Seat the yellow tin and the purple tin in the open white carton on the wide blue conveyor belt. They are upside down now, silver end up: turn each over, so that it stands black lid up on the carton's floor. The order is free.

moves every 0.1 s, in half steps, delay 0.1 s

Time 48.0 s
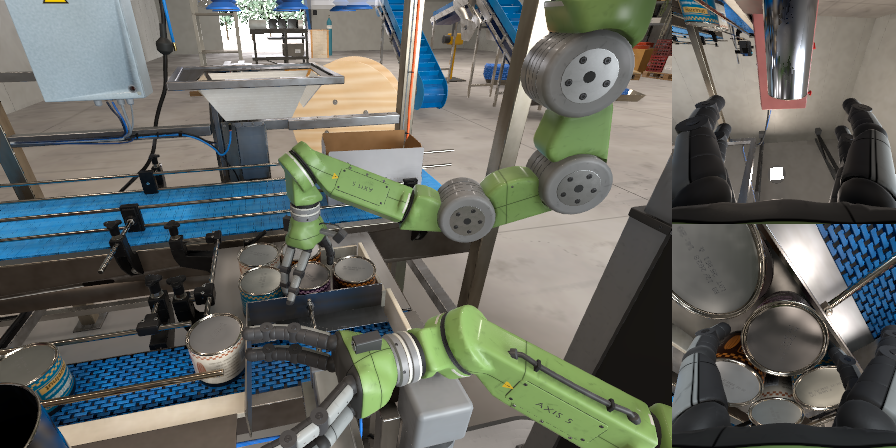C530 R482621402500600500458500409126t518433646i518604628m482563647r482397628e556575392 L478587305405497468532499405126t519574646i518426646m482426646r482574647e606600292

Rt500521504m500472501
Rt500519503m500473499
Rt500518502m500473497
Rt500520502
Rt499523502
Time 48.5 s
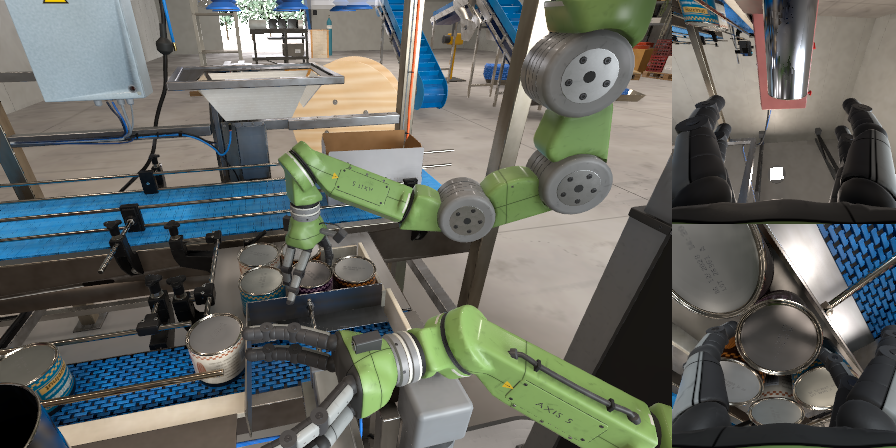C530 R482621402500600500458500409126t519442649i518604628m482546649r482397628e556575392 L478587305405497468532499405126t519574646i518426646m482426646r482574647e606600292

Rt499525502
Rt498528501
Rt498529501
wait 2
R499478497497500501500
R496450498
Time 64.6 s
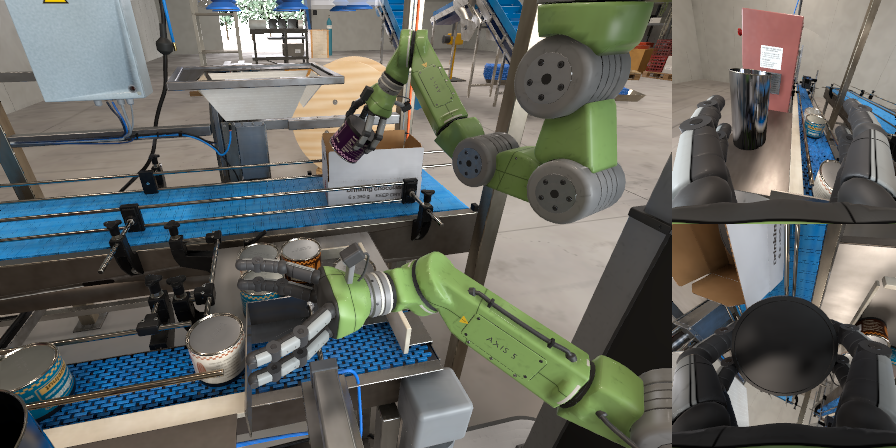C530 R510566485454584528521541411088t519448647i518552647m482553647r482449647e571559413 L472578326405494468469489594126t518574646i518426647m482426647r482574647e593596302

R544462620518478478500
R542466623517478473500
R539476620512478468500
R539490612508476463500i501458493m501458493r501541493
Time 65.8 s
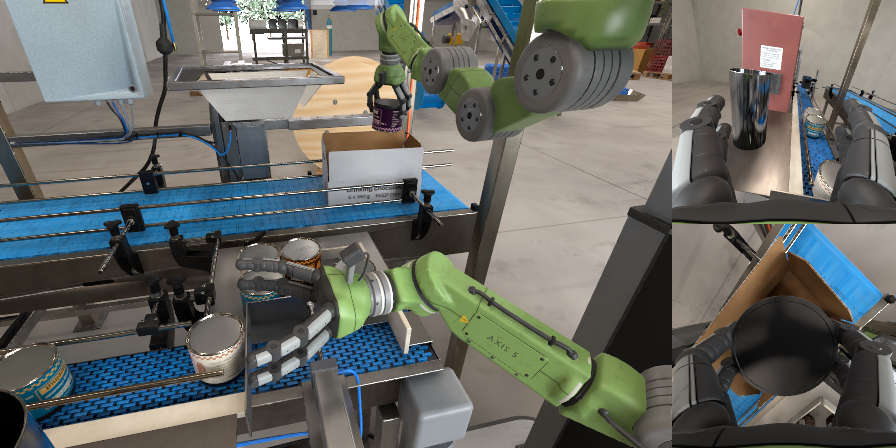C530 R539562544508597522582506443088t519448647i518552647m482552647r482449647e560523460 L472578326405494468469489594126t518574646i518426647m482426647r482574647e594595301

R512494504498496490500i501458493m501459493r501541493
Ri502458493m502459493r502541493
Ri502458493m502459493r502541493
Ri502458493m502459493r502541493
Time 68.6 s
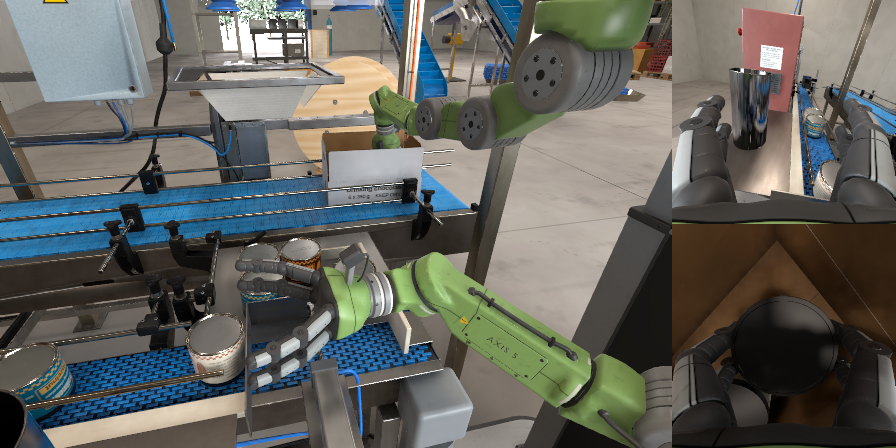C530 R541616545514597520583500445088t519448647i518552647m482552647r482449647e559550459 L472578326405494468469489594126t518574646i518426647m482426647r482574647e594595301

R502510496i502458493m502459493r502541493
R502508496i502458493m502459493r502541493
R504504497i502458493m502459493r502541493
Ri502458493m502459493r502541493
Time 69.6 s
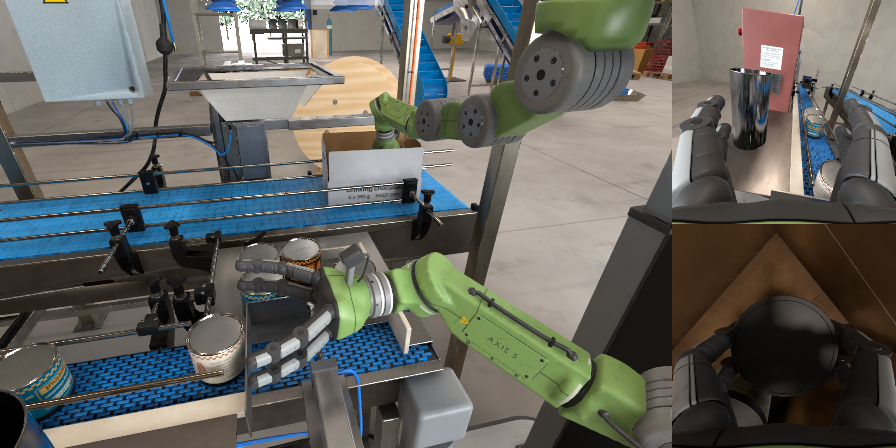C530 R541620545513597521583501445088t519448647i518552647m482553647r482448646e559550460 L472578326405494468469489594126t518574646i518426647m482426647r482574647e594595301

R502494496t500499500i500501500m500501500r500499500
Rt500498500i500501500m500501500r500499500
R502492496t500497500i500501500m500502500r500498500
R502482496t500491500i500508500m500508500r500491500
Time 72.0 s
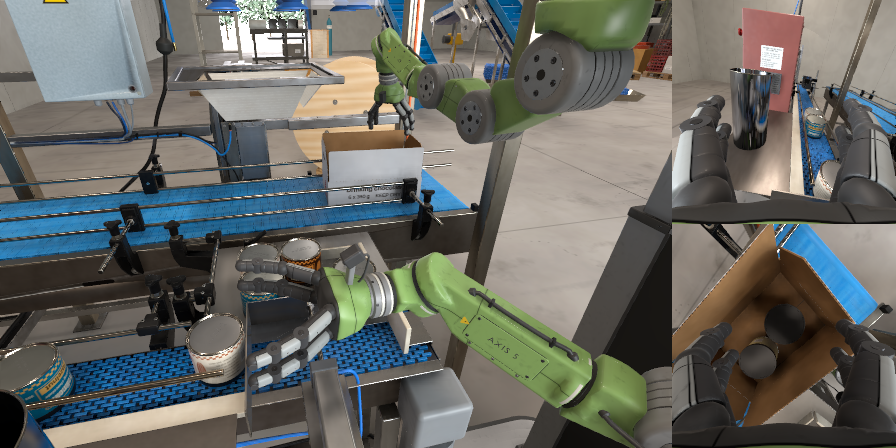C530 R541576545514597521583500445116t518434647i518566647m482566647r482434647e559532461 L472578326405494468469489594126t518574646i518426647m482426647r482574647e594595301

hold
hold
hold
hold
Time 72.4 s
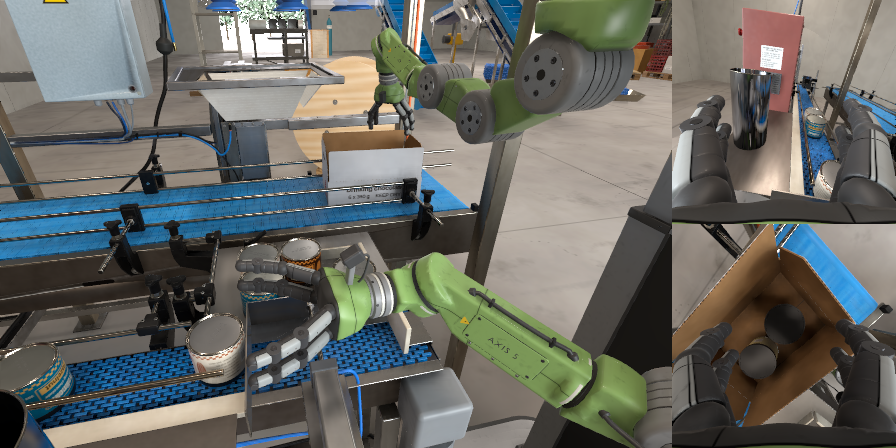C530 R541576545514597521583500445116t518434647i518566647m482566647r482434647e559532461 L472578326405494468469489594126t518574646i518426647m482426647r482574647e594595301

done
